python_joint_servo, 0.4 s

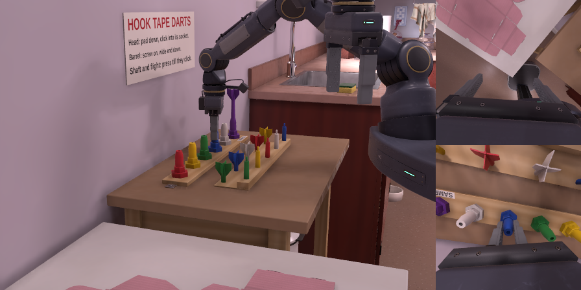R joints -6 60 -60 75 38 58 145, 525 -433 901, 0 0 -100, 26 97 0, 21. L joints -14 12 -13 94 -18 76 5, 431 270 1139, 0 0 -100, 0 -100 0, 110. Torso joints 571. Camera 780 1034 1266, -17 -95 -26, -98 18 0
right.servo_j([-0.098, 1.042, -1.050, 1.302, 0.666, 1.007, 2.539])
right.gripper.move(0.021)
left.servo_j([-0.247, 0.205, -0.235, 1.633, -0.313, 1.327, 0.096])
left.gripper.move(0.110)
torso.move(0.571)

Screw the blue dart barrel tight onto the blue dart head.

right.servo_j([-0.124, 1.087, -1.128, 1.301, 0.751, 1.040, 2.943])
right.gripper.move(0.036)
